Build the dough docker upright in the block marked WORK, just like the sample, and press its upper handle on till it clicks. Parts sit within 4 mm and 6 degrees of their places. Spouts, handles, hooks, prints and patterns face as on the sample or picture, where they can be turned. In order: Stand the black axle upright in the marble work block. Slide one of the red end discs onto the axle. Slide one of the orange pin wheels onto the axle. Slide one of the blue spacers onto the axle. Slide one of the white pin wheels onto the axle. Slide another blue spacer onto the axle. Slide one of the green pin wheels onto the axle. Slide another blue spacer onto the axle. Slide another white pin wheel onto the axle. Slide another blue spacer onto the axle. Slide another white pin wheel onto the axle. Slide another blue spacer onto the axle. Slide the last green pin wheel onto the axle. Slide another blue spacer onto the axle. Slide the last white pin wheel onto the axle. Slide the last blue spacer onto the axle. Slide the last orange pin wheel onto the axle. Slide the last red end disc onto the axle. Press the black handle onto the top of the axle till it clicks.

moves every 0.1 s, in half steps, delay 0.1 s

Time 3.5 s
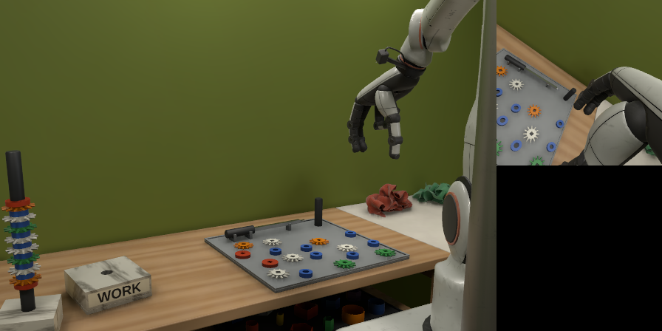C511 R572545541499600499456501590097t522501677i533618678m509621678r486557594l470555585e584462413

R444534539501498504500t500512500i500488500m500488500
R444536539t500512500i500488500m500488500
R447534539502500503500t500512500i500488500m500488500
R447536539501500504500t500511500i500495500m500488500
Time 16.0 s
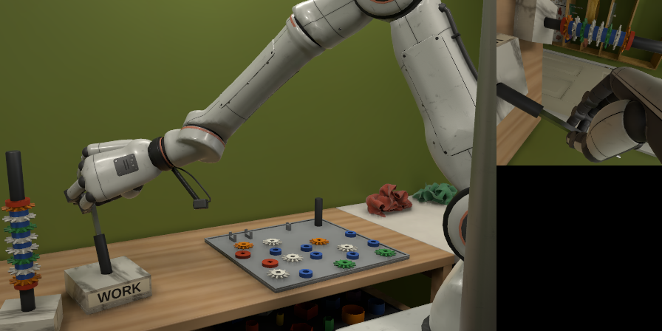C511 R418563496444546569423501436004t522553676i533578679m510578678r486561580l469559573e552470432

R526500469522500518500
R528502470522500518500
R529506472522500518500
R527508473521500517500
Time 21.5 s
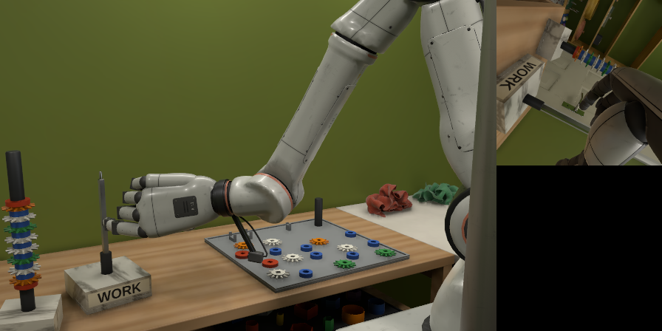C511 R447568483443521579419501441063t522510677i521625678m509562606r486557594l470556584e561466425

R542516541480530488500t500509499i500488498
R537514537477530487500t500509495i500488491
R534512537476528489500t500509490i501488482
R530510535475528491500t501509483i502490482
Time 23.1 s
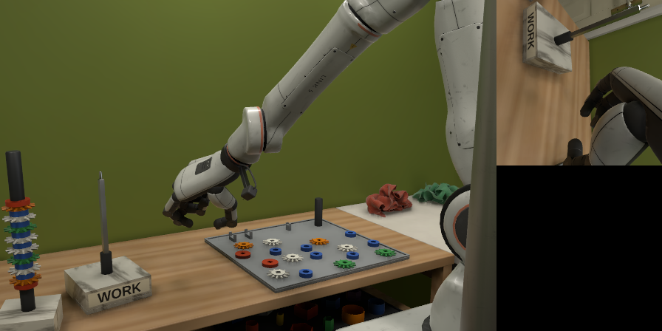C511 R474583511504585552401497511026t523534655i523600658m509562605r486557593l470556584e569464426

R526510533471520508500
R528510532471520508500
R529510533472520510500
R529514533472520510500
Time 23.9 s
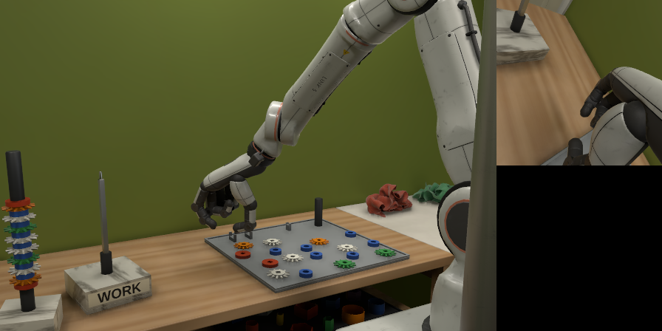C511 R485589523499600507409496542025t523535655i524599656m509562606r486557594l470556585e566468439

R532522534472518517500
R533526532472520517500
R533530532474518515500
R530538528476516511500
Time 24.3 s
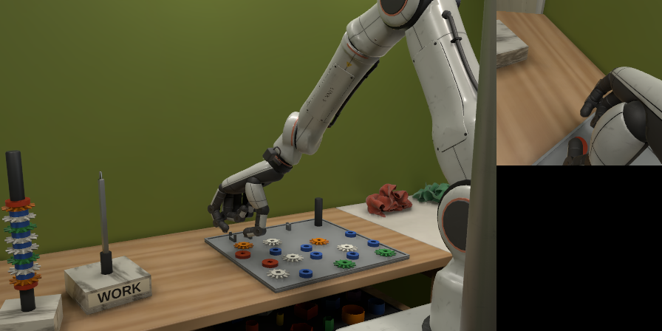C511 R492595531485598484418497557025t523535655i524599656m509562606r486557594l470556585e566472450

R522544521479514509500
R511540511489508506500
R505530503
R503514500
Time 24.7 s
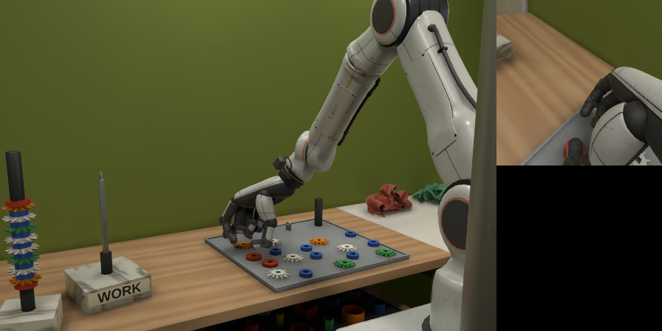C511 R495604534478594473422500563024t523535655i524599656m509562606r486557594l470556585e566478461

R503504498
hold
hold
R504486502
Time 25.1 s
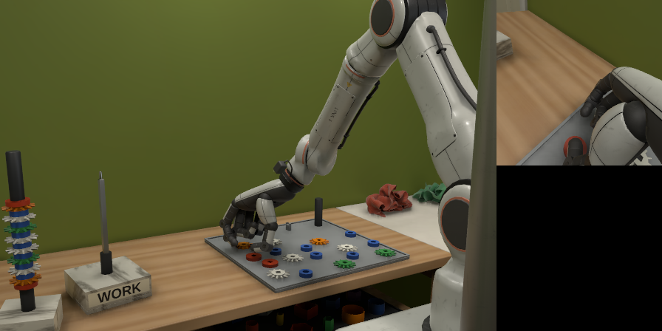C511 R495605534478594474423499563024t523535655i524599656m509562606r486557594l470556585e566479462

R509472505
R521464514
R533464520
R540470525
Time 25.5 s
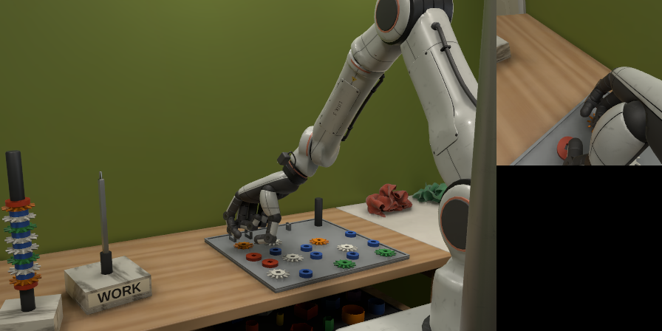C511 R498601536478594474423499563024t523535655i524599656m509562606r486557594l470556585e567477460

R541478526
R533486522
R524490514
R513494507
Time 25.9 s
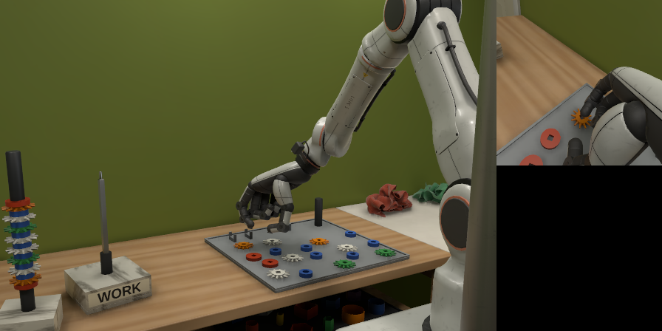C511 R506596542478594474423499563024t523535655i524599656m509562606r486557594l470556585e571477461

hold
hold
hold
R496498485
R490496472
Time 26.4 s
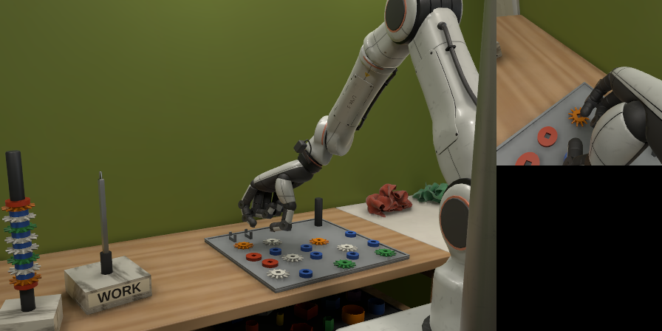C511 R507595543478594474422499563024t523535655i524599656m509562606r486557594l470556585e571477461

R486498460500498500500
R482500455500494500500
R485506461500482500500
R489510476500472500500
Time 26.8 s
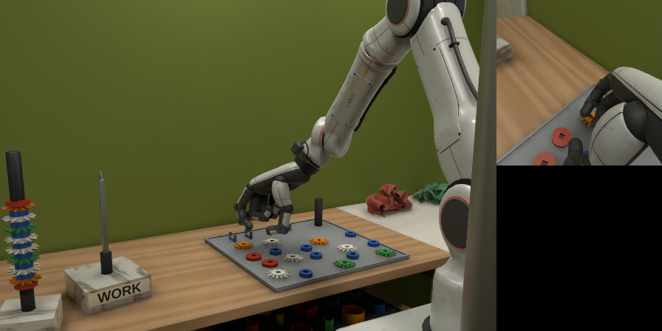C511 R505596536479594474422499562024t523535655i524599656m509562606r486557594l470556585e571475457

R493516488498466501500
R497518492498466501500
R499524496498470501500
R499528496498476501500
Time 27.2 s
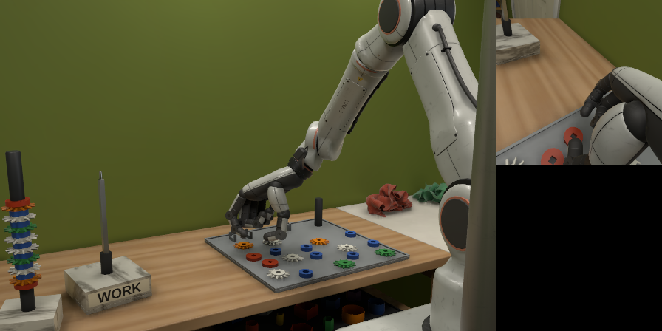C511 R502598531485594470410499544024t523535655i524599656m509562606r486557594l470556585e569479462

R500528497498486501500
R500522497500496500500
R502512499500500500500
hold
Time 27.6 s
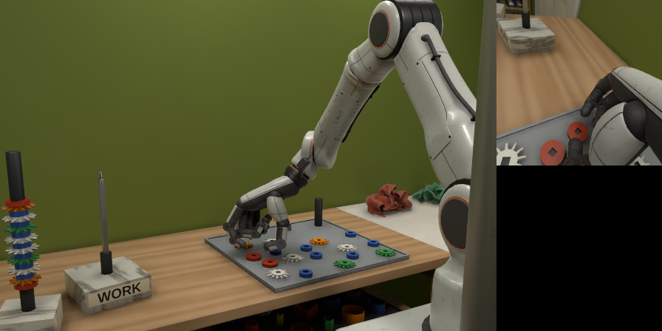C511 R502605531489594468405500530024t523535655i524599656m509562606r486557594l470556585e567483468

hold
hold
R497504500
R496510501
R497514500
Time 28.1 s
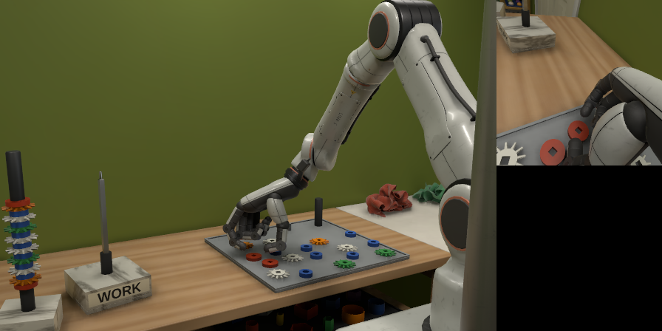C511 R502606531489594468405500530024t523535655i524599656m509562606r486557594l470556585e566484469

R499514498
R499512498
R500508500
hold
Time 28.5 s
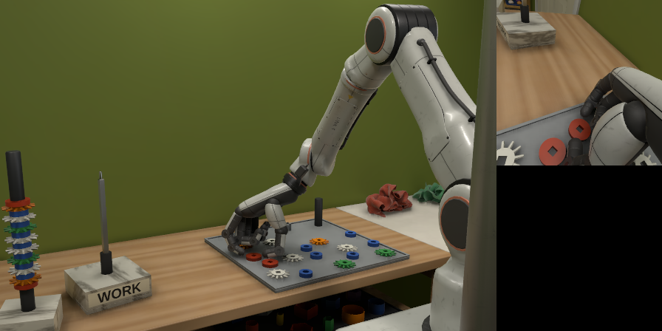C511 R501609531489594468405500530024t523535655i524599656m509562606r486557594l470556585e566485470

R502500499
hold
hold
Rt501505500i501495500
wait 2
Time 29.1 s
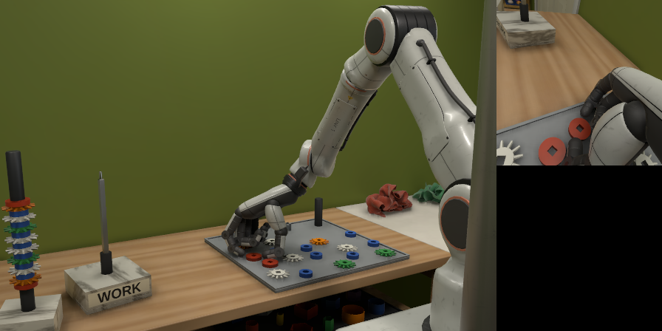C511 R501610531489594468405500530023t524536654i524598656m509562606r486557594l470556585e566486471

Rt500502500i500496500
Rt500499500i500499500m500500499r500500499
Rt500501499i500497499m500500496r500500497l500500497
R502496499i500498499m500499495r500500496l501500496
R502486499t500503499i500496499m500500495r500500496
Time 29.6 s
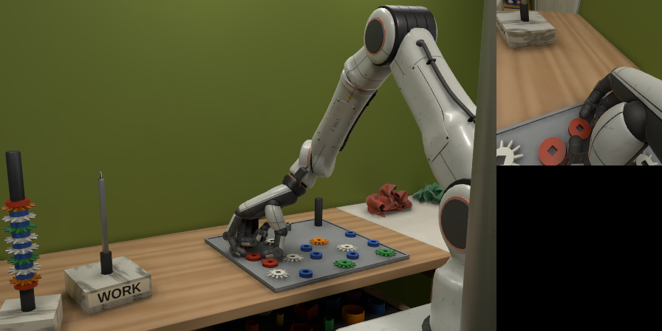C511 R501610531489594468405500530018t524539654i524593656m509562603r486557592l470556583e566486471

R502474499t500503499m500500495r500500496l501501496
R500464500m500500496r500501496
R500464500m500500496r500501496l500501497
R502470499t500503500i500498500l500501498
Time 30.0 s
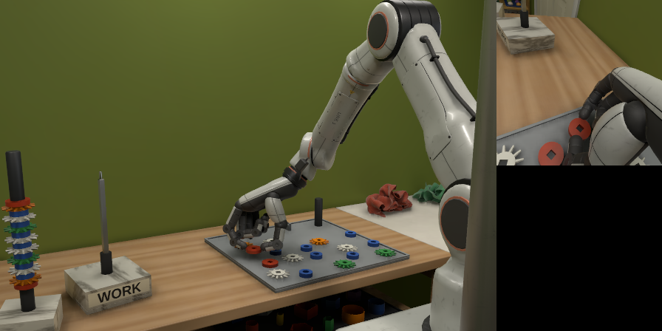C511 R501604531489594468405499531017t524539654i524593656m509562597r486557587l470557578e566484469

R502480499r499502498
R502490499i500497499
hold
hold
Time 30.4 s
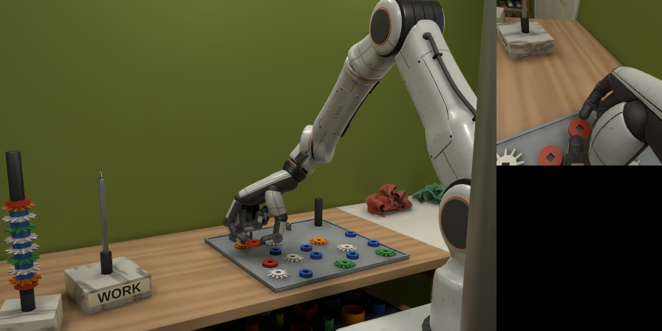C511 R501601531489594468405500531017t524539655i524593657m509562595r486559584l469558577e567482467

R485494491
R468490482
R453492476500502500500m500500501
R447494475r500500501l501500501
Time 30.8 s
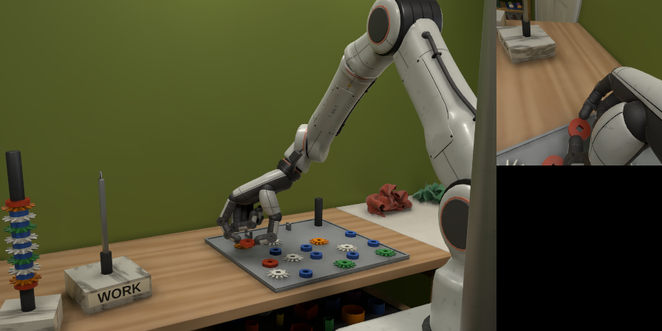C511 R496600529489594468405500531017t524539655i524593656m509562595r486559584l469558577e566482466

R445496472500502500500
R444496471501504502500
R445496472501504502500
R446492474t501504499i501496499m500500499r500500499l500500499
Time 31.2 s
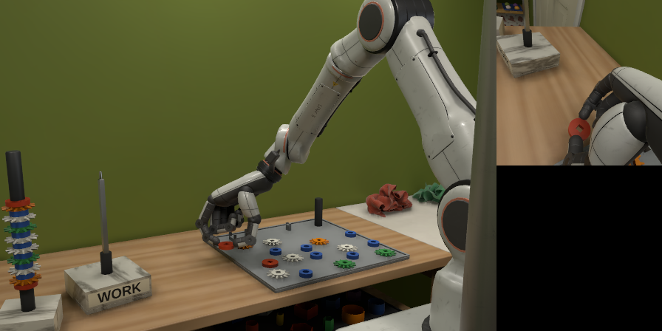C511 R484600523489594468406500533017t524539655i524593656m509562596r486559585l470558577e561481463

R446486474500504500500m500501498r500500498l500500498
R449478474
R452468474501504502500i500497499
R456462476501506502500t500503499
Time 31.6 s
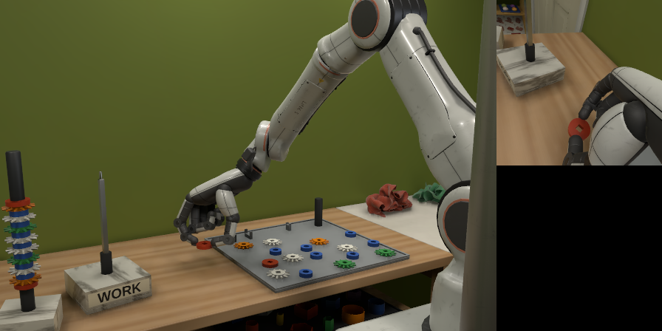C511 R472596517489594468406501535017t524539655i525592657m509563594r486559584l469558576e557480459

R458458479m500499501r500500501l501500501
R458456479500504503500m500499502
R461454480500504503500m500500501
R465452479498504501500m500500501
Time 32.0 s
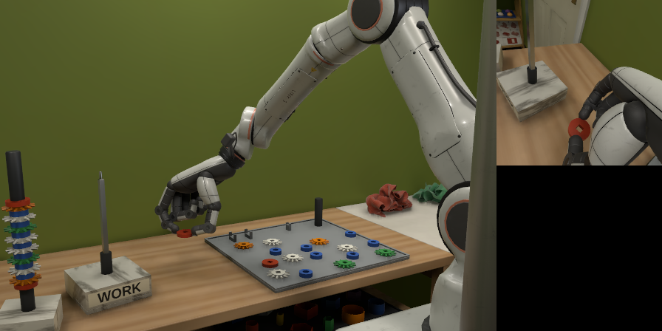C511 R462587513487594468408500538017t524539655i524592657m509562595r486559585l470558576e555477454

R465450482500504500500
R466448483501504502500t500504499
R468450482500504503500i501496498m500501498r500501499l500500499
R468448482498504501500r499501498
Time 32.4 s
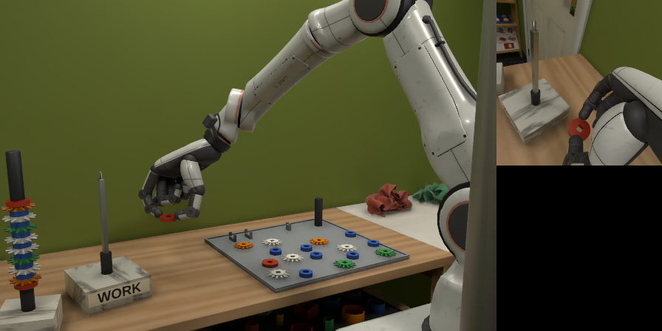C511 R454577509485594469409499541017t524539655i524592657m509562596r486559585l470558577e555475449

R465448482500504500500m500500498
R466448483500504500500m500500498l500501499
R468448482m500500499
R469448481501504502500t501505498i500497499l501500500
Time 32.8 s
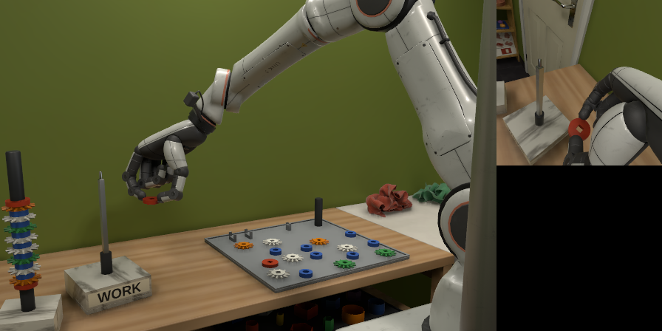C511 R446566505484594469410500544017t524539655i525592656m509563593r485560583l469558575e555473445

R467448480m500500501
R468448479498504501500
R467448480
R467450478
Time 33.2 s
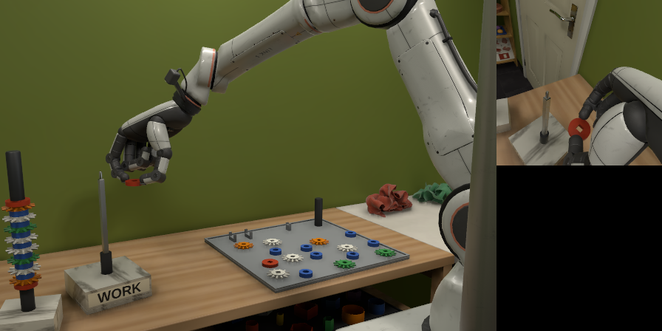C511 R438555501483593469411500546017t524539655i524592656m509563593r485560583l469558575e554472442

R467454475501502502500
R470458475
R476470476t501504499
R482484481m500500499
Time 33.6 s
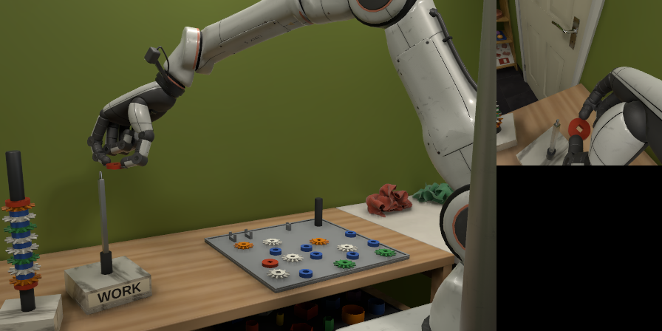C511 R431547496483594469412499547017t524539655i524592656m509563593r485560583l469558575e552472439

R492494486r500500499l501500499
R499496496t500503499i500498500m500499500r501500500l501500500
Rm500500502r500500501l501499501
Rm500500503r500499502l501499502
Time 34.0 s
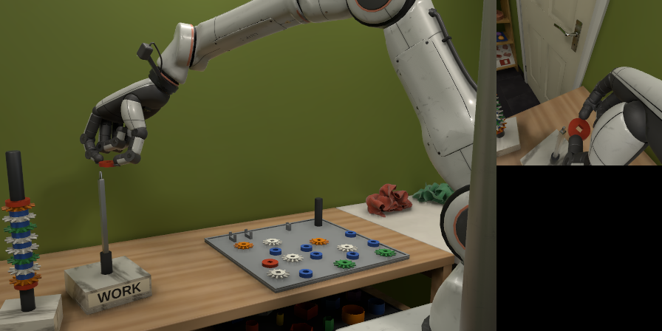C511 R428545494483594469412499547017t524539655i524593656m509563593r486560583l469558575e552472439

Rr500499502
hold
R504498499
hold
R504496499500502500500
hold
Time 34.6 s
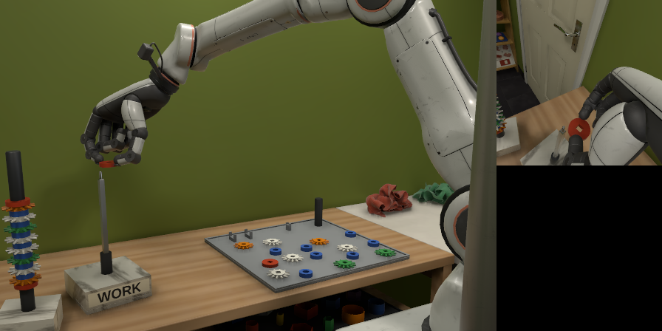C511 R428545494482593469412499547017t524539655i524593657m509563596r486559585l470557577e552472439

hold
hold
R500498490502502499500
R495498481503504500500
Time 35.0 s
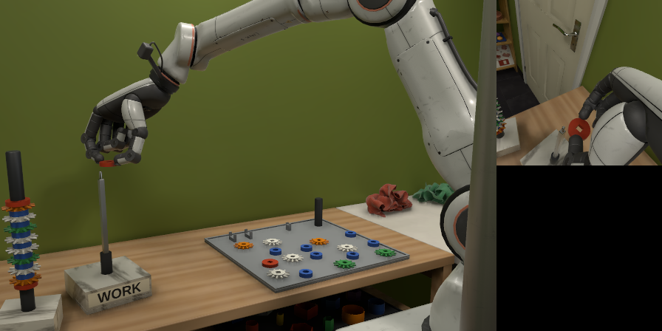C511 R428545494482593469412499548017t524539655i524593657m509563596r486559585l470557577e552472439

R492498473504504502500
R492500473503504500500
R495500481
R499502488t500502499i501496498m500499501r500500501l500500501
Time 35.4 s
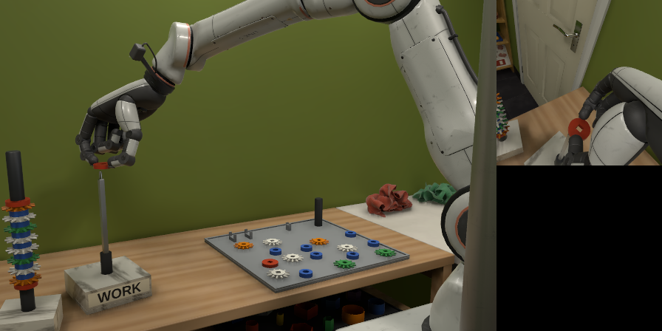C511 R426545489481594472414498551017t524539655i524593657m509563596r486559585l470557577e553471435

R501506494i501497498
R503510498
R504514499
R504514499
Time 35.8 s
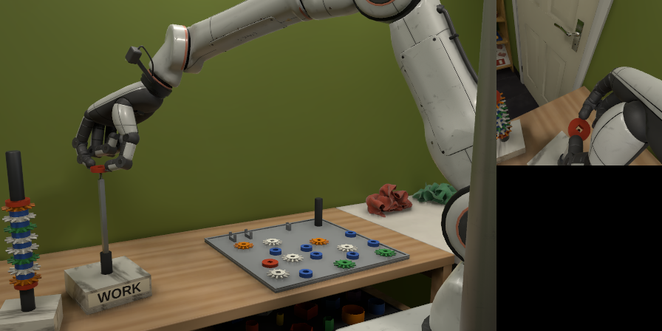C511 R426547487481594472414498551017t524539655i525592656m509562597r486559586l469557578e552471435

R502512499
R500512500
R500512500
R503510500
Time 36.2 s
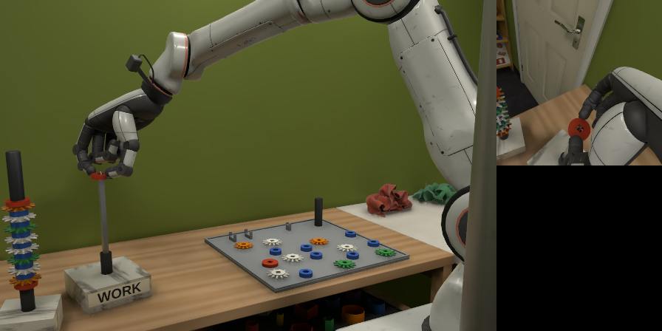C511 R426550488481594472414498551017t524539655i525592656m509562597r486559586l469557578e552471436

R503504500
hold
hold
R503498498
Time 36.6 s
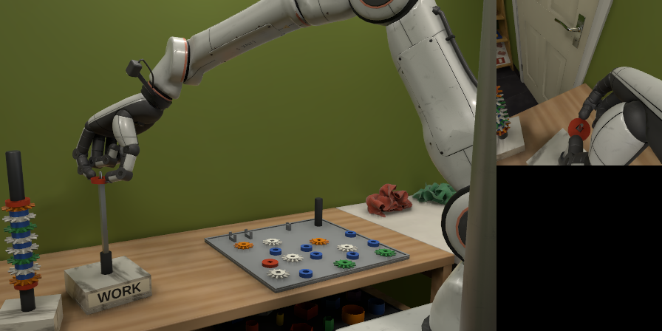C511 R425552488481594472414498551017t524539655i525592656m509562597r486559586l469557578e551471436

R503502498
R503514498
R503528500
R503544500
R503556500
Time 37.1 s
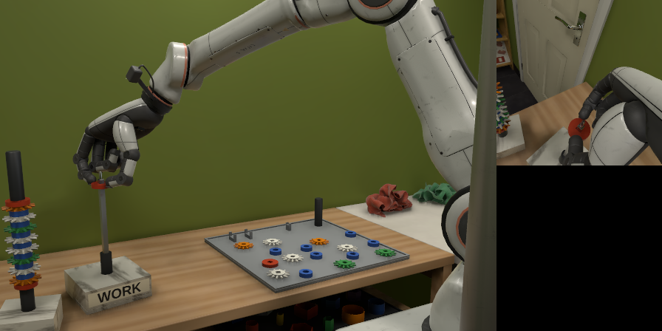C511 R425556488481594472414498551017t524539655i525592656m509562597r486559586l469557578e551472436

R503572498
R503580498t500504499i500497499m500501499r499500499
R504580499m500501498r499501498l501501499
R503574500t501504499i500496499m500501497r500501497l501501498
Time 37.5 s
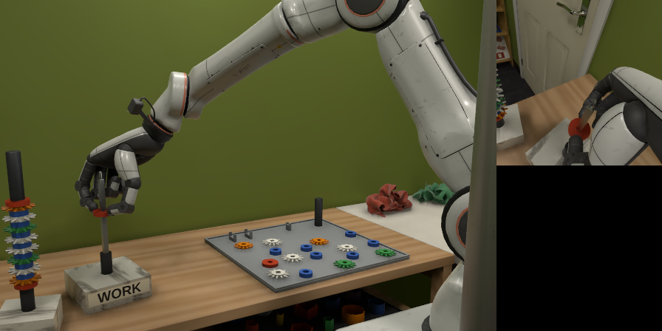C511 R425571488482594472414498551017t524539655i525592656m509562596r486559586l469557578e547474439

R503562500
R504548499
R504532499
R502522499
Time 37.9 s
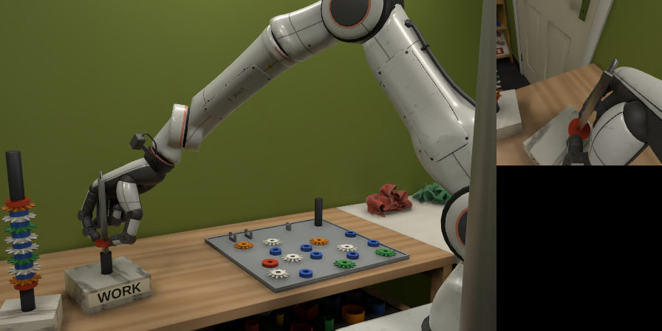C511 R425585488482594471414498551017t524539655i524592656m509563593r486560583l470558576e543478442

R502510499t500503499i500497499
Ri500498499m500500501r500500501l500500501
Rm500499502l500499501
Rr500499502
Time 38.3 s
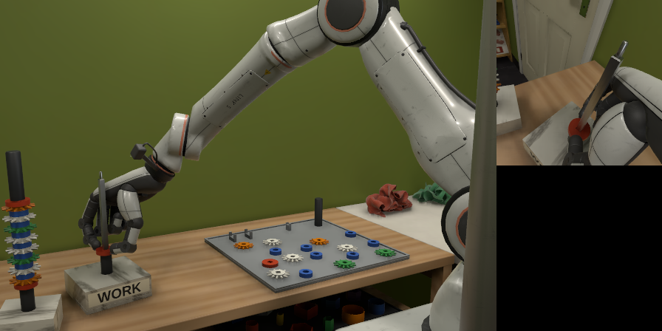C511 R425589488481594472414498551017t524539655i524593656m509563594r486559584l469558576e542478443

Rt500502499m500500501
Rt500501500i500499500m500501499r500500499l500501500
R502496499t500499500i500501500
R502494499t500498500
R503492500t500498500i500502500
R508486507t500497500i500503500
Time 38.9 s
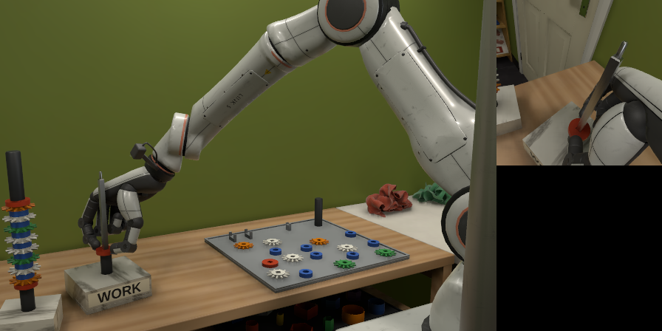C511 R425588488481594472414498551019t524538655i524594656m509563594r486559584l469558576e542478443

R514480517t499494501i499507500m500499504r500499503l500500502
R522480531t498493503i498507503m500499507r500499506
R532484544m500499508r500499506l500500502
R549490553500504500500m500500506r500499506l500500502
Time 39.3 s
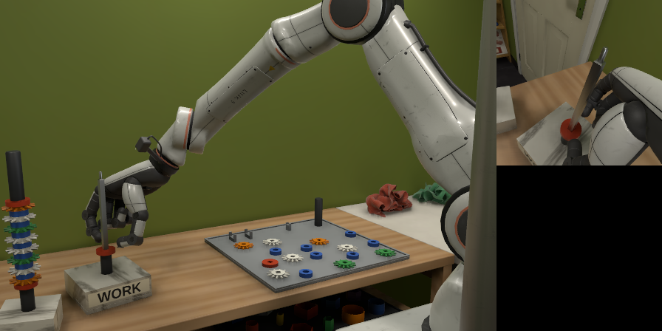C511 R428585492481594472414498551028t523532656i523600657m509562598r486558587l469558578e544478443

R565494556500506500500i500501500r500500503l500500502
R580500556502508499500m500500502r500500503l500500502
R591504553502512499500t500501500l501500502
R598506553500514497500
